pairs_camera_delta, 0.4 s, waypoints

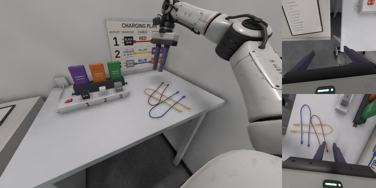R 93 -142 521, -13 87 47, -62 -44 65, 33. L -413 104 122, 0 83 56, 85 -30 44, 128. Base. Head -32 34. Camera 289, 0 -83 -56

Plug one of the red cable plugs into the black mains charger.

R: position x=+44 y=+40 z=+69 rotation rx=+10.6 ry=-11.8 rz=-19.7 | L: position x=+0 y=+0 z=+0 rotation rx=+0.0 ry=+0.0 rz=+0.0 | base forward=+0 left=+0 turn_left=+0.0
